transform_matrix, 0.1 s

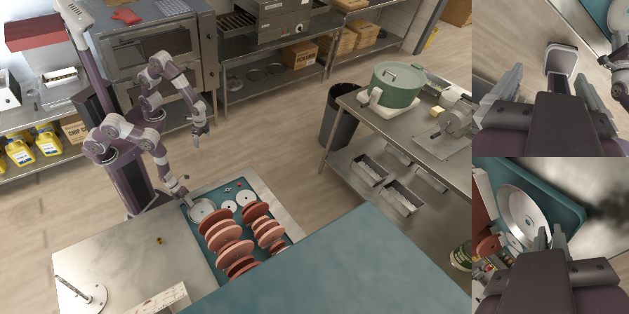R 465 -69 25, 61 1 -79, -79 -1 -61, 14. L 397 188 288, 0 0 -100, 0 -100 0, 94. Base. Camera 1130 -683 1398, -34 57 -75, 86 51 0
right matrix: 0.011 -0.789 0.614 0.465 -1.000 -0.009 0.007 -0.069 0.000 -0.614 -0.789 0.025; gripper: 0.014
left matrix: 1.000 0.000 -0.002 0.397 0.000 -1.000 0.000 0.188 -0.002 0.000 -1.000 0.288; gripper: 0.094
base: 0.000 0.000 0.000

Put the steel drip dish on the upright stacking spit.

right matrix: 0.012 -0.789 0.614 0.465 -1.000 -0.009 0.007 -0.069 0.000 -0.614 -0.789 0.025; gripper: 0.000
left matrix: 1.000 0.000 -0.002 0.398 0.000 -1.000 0.000 0.188 -0.002 0.000 -1.000 0.288
